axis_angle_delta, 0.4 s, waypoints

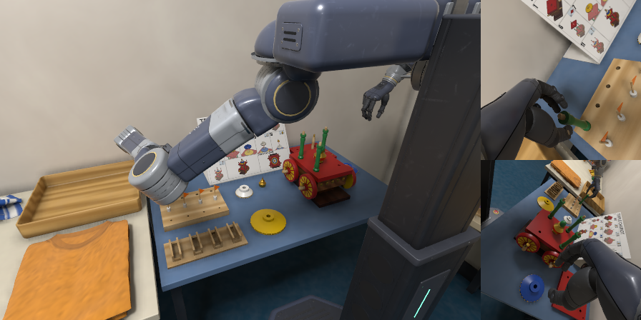R 424 -420 243, 0 0 -100, 0 100 0, 39, tips 15 20 124, 24 74 126, 7 73 125, -10 41 66, -22 39 59. L 514 453 97, 0 0 -100, -87 49 0, 29, tips 15 -25 125, 24 -69 125, 6 -69 125, -10 -41 66, -21 -39 60. Base. Camera -343 458 625, 82 -30 -49, -35 -94 -2

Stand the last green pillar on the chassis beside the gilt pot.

right gripper: 3.9; thumb: 0.0 0.0 0.0; index: 0.0 0.0 0.0; middle: 0.0 0.1 0.0; ring: 0.0 0.0 0.0; little: 0.0 0.0 0.0
left position: 0.0 0.0 0.0; gripper: 1.5; thumb: 0.0 -0.8 0.0; index: 0.0 0.7 0.0; middle: 0.0 0.6 0.0; ring: 0.0 0.0 -0.1; little: 0.0 0.0 -0.1
base: 0.0 0.0 0.0
